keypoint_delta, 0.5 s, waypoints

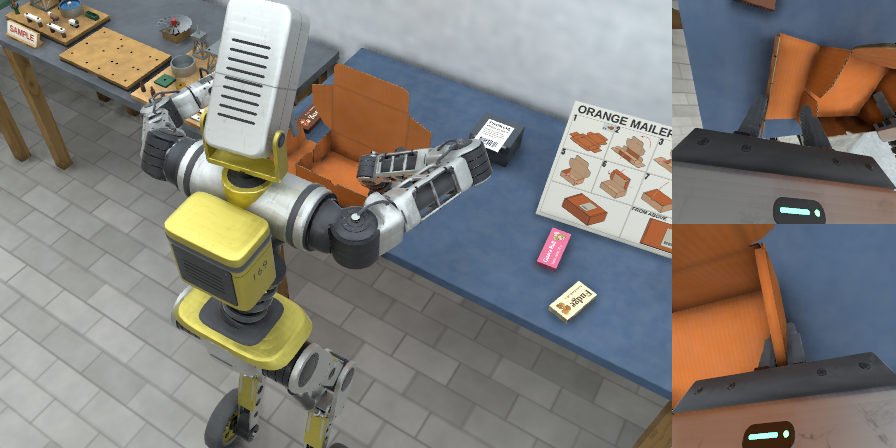R 130 1258 1208, 30 85 43, 83 0 -56, 9. L -147 1191 1388, 29 94 -19, 78 -35 -52, 46. Base. Camera 1285, -1 75 66, 100 1 0

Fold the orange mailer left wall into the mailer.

R501505500503500498495500503 L499485502490506505496499500
